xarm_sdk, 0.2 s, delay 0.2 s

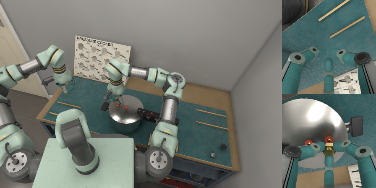R 450 -54 204, 0 0 -100, 87 49 0, 17, tips 0 -16 145, 14 9 145, -14 8 145. L 498 222 227, 0 0 -100, 30 95 0, 13, tips 0 15 147, 12 -7 146, -13 -8 147. Base. Camera -151 -113 976, 64 -8 -76, -3 -100 7
right.set_servo_cartesian([450.1, -54.1, 204.1, 180.0, 0.1, 119.4])
right.set_gripper_position(102)
right.move_thumb(0.0, -16.5, 145.3)
right.move_index(14.2, 9.0, 144.9)
right.move_middle(-14.1, 8.3, 145.1)
left.set_servo_cartesian([498.2, 222.3, 226.6, -179.9, 0.0, 162.6])
left.set_gripper_position(80)
left.move_thumb(0.0, 14.8, 146.6)
left.move_index(12.3, -7.3, 146.4)
left.move_middle(-12.8, -7.7, 146.7)
base.move(0.0, 0.0, 0.0)

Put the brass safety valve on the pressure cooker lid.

right.set_servo_cartesian([452.8, -56.0, 173.4, 180.0, 0.1, 119.3])
right.set_gripper_position(15)
right.move_thumb(0.0, 2.2, 135.5)
right.move_index(-9.4, -3.4, 129.9)
right.move_middle(9.1, -5.5, 129.1)
left.set_servo_cartesian([498.0, 222.1, 226.7, -179.8, 0.0, 162.6])
left.set_gripper_position(81)
left.move_thumb(0.0, 15.0, 146.9)
left.move_index(12.2, -7.1, 146.3)
left.move_middle(-12.5, -7.6, 146.6)
base.move(0.0, -0.1, 0.0)
